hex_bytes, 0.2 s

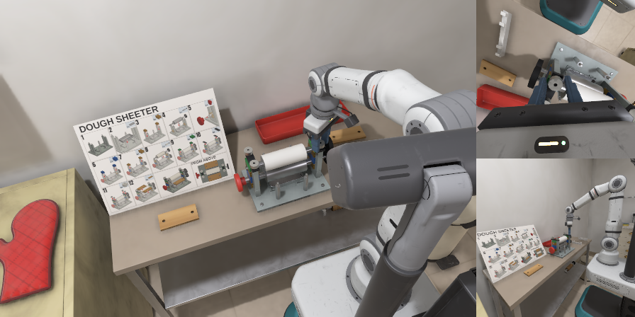R 155 774 709, 0 100 0, -69 0 -72, 33. Base. Camera 1697, -8 75 65, 99 10 0

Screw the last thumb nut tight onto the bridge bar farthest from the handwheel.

7F08107FE7FE7FE336B2C800800800
